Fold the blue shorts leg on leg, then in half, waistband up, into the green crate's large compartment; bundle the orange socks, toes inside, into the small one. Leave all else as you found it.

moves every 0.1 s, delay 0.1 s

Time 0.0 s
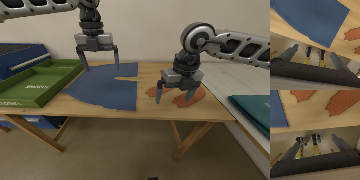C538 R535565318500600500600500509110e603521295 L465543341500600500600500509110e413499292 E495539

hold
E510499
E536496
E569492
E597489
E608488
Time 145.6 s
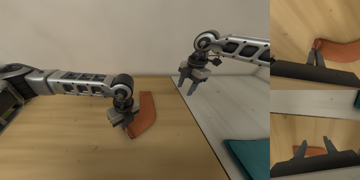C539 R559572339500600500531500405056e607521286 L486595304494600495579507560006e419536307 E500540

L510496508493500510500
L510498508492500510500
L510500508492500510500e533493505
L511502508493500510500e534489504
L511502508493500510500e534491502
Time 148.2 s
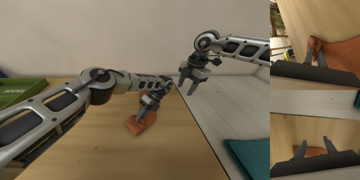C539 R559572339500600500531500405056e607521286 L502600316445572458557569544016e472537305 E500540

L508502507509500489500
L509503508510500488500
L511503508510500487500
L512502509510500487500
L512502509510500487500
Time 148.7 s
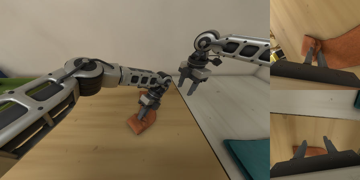C539 R559572339500600500531500405056e607521286 L506601319461588471570548553016e464532308 E500540

L511501509509500487500
L511499508509500488500
L510498507508500489506
L507493505507500490500
L502487503507500491510
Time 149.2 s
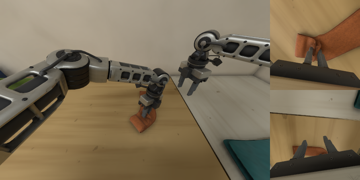C539 R559572339500600500531500405056e607521286 L512601323480597486577524559017e456528310 E500540

L496481498507500492500
L491478492506500492510
L484475487504500493500
L479475484504500495508
L476478482503500496500
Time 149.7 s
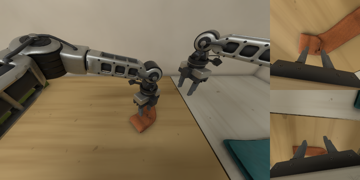C539 R559572339500600500531500405056e607521286 L510592322497600498580504560042e441519310 E500540

L475483481503500496504
L477489483502499497500
L483493487501500498500
L491497493500500499500
hold
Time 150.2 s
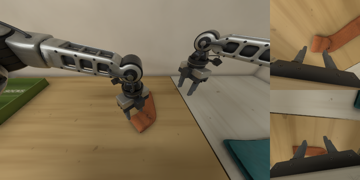C539 R559572339500600500531500405056e607521286 L497583313505600504579494561054e424513306 E500540

hold
hold
R491500496501503500500 L495500499500501500500e497496498
R482500492501506500500 L491499499500502500500
R475500489501508500500 L487497499500502500500
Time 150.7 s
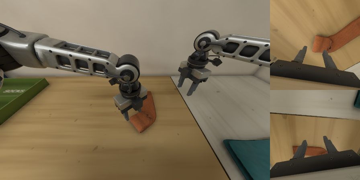C539 R559572339500600500530500405056e607521286 L496582312505600504579494561054e423512306 E500540

R473501489501510500500 L486497500500502501500
R470501487501511499500 L484497500500502501500
R469501486501512499500 L482497499499503501500
R467501486501513500500 L480497499499503500500
R466502485501514500500 L480496499500503500500
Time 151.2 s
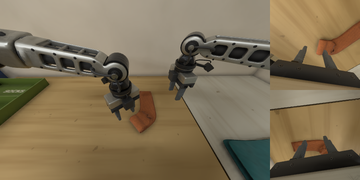C539 R544573333501600502513502401056e602520291 L489581312504600503582495557054e415511303 E500540

R465503485501514500500 L479496499500504501500
R465504485502515500500 L477496499500504501503
R466505485502516500500 L476496498499504501500
R468505486501517500500 L475496498499504501500
R470506487501517500500 L475496499500504501500
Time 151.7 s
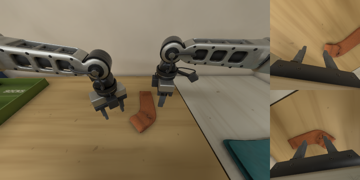C539 R524574324503600505484505401056e591518299 L476579311504600502586496551057e404512297 E500540

R471507487502518500497e474495511 L475496499500504501500
R473508488502518500500 L474495498500504501500e481499483
R477508489501517499500 L474495498499504501500e480499482
R480509491501517500500 L475496499499504501500
R482510492502517500500 L475496499500504501500
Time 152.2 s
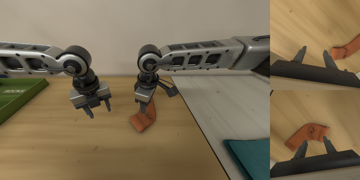C539 R509578318506600506453508412053e578516305 L462577310502600501590497544057e392513289 E500540

R486510493502517500500 L476496499500504501500
R488510494502516499500 L477496499500504501500
R491510496501515499500 L478496499499504501500
R494510497501514500500 L479496499499503501503
R496510498502512500500 L480496499500503501500
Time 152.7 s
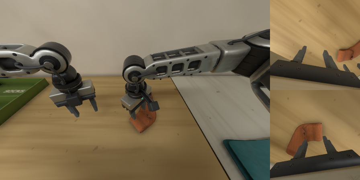C539 R502584314509599507429511430053e568518308 L449575310501600501593499537057e383515279 E500540

R498511498502510499500 L482497499500503501500
R499515499502506498500 L483498499500503500500
R500519500502502497500 L485498500500502500500
R500520500502500497500 L487498500500502501500
R500518500502499498500 L490498499
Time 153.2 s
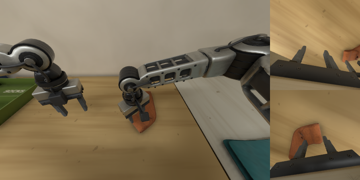C539 R501590314512599508420515442053e564521309 L441573309501600501595499533060e378518271 E500540

R500511501 L494499499499501500500
hold
R500500500500500500500
L500500500
hold
hold
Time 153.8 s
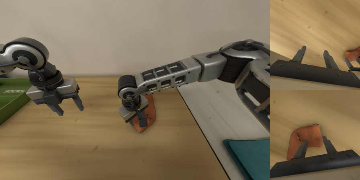C539 R501596314514598511421518442053e563523310 L437572309500600500595500531060e376519269 E500540

R500502500
R500506500
R500509500
R500510500
R500510500
R500510500
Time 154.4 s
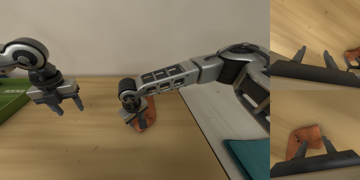C539 R501599314514598511421518442053e562525310 L437572309500600500595500531060e376519269 E500540

R500509500
R500507500
R500504500
hold
hold
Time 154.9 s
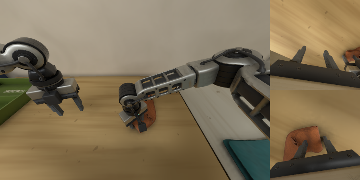C539 R501603314514598511421518442053e562527310 L437572309500600500595500531060e376519269 E500540

hold
R500501500
R500503500
R500503500
R500503500
hold
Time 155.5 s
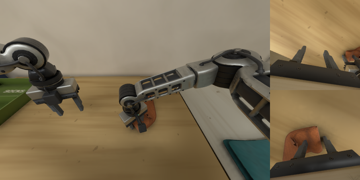C539 R501604314514598511421518442053e561528310 L437572309500600500595500531060e376519269 E500540

hold
R501501501500500500494
R502501501500500499489
R503501502501500498500
R503501502502500498495
R503501502502500498500
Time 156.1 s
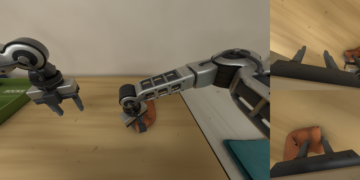C539 R502605314516598511421520442037e561528310 L437572309500600500595500531060e377519269 E500540

R503500502502500498494
R503501503502500497500
R502500502502500497495
R503500502502500497500
R503500502502500497495
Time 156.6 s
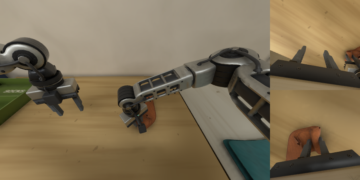C539 R503605315520597515422525443026e560527310 L437572309500600500595500531060e376519269 E500540

R503500502502500497500
R502500502502500498496
R502500502501500499500
R502500501500500500491
R502500501500500500491
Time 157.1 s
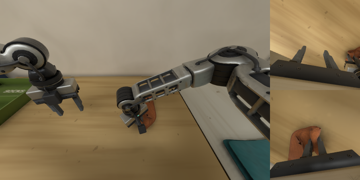C539 R504604316524596518423530444018e558526310 L437572309500600500595500531060e376519269 E500540

R502500501500500500495
R501500501500500500495
hold
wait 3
R502495501498498501500
R504490503497497503500
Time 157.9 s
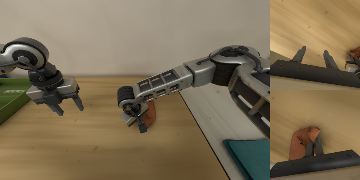C539 R505604317524596518423530444008e559526310 L437572309500600500595500531060e376519269 E500540

R505486504497496504500
R505485503496495505500
R505485504496494505500
R506487505495493505500
R506489506494492505500
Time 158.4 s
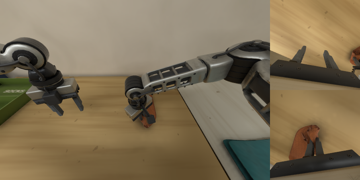C539 R507597318515598513426520436008e568523309 L437572309500600500595500531060e376519269 E500540

R506490506494491505500
R506491507494490505500
R507491508494490505500
R507492508493490505500
R506493509493489505500
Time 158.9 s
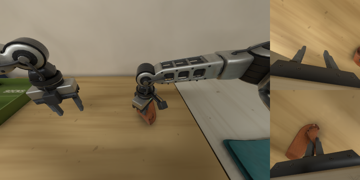C539 R511592322505600504437506423008e577522306 L437572309500600500595500531060e376519269 E500540

R506495509493488505500
R506496509493488505500
R505498509492488505500
R504500510491488504500
R505501511491489503500
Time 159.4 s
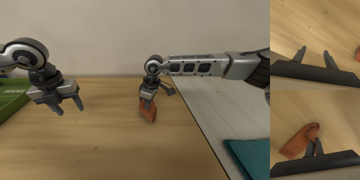C539 R514589327496599491455490411008e582525305 L437572309500600500595500531060e376519269 E500540

R504502510491489503500
R504502510491489503500
R503503510491489503500
R503504510492489503500
R502504510492490503500
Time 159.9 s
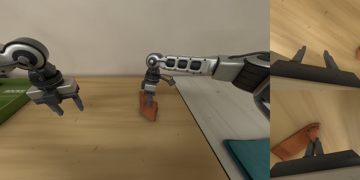C539 R516590332494596473475472407008e578530306 L437572309500600500595500531060e376519269 E500540

R502505510492491502500
R501505509492491501500
R501507508492492501500
R501509507492493501500
R501511507493494500500
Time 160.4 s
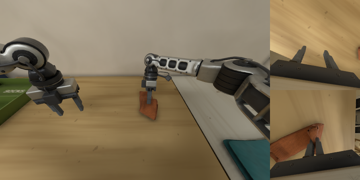C539 R517593337496590458491457410008e569534309 L437572309500600500595500531060e377519269 E500540

R500510507494494500500
R500509506495495500500
R500508505496496500500
R501505503498497500500
hold
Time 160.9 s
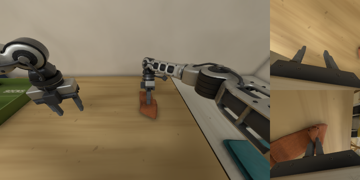C539 R517598341500585447500447415008e556539310 L437572309500600500595500531060e376519269 E500540

R500500500
hold
R499500500500500500508
R500501499499500500500
R500503499498500500505
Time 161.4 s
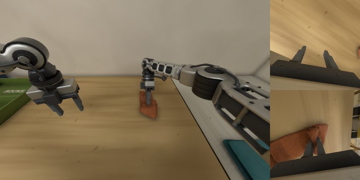C539 R517598341501585447501447415016e555539310 L437572309500600500595500531060e376519269 E500540

R500503503500500500500
R500503507503500500500
R500502510506500500500
R500502511509500500500
R500501513512500500500
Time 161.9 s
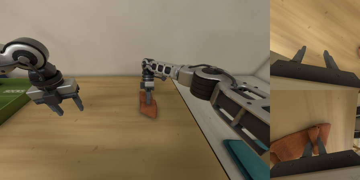C539 R517600344501587451501451413018e554540310 L437572309500600500595500531060e376519269 E500540

R500501513512500501500
R500500514513500501500
R500499515513500500500
R499497515512500500500
R499496515511500500504
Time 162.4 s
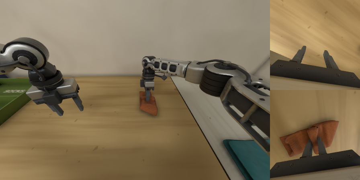C539 R517600351501596472501472404018e560536310 L437572309500600500595500531060e376519269 E500540

R500493515511500500500
R500489515511500500510
R500484518511500501500
R500482521510500501510
R500483523508500500500
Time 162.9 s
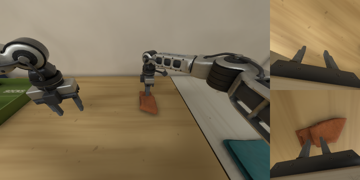C539 R517594360500600492502492400042e564531310 L437572309500600500595500531060e376519269 E500540

R499486523506500500506
R499492520504500500500
R500496516
R500499509
hold
